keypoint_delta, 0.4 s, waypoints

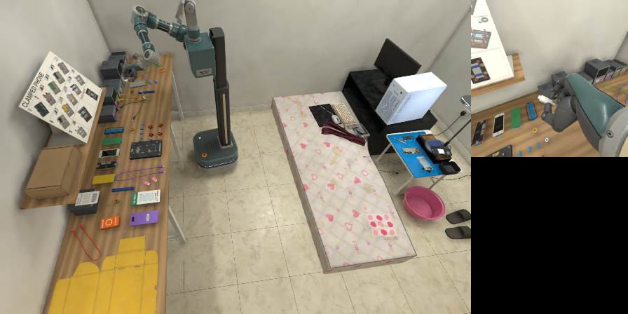R -672 966 1312, -40 74 -53, -84 -7 54, 2, tips 19 34 106, 18 58 108, 6 45 63, -10 43 55, -22 42 50. Base. Camera 1305, -1 80 60, 100 1 0

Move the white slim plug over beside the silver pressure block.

R475357552481492503490493500t501508496i502492495m500500500r500500500l501499501 B500500500
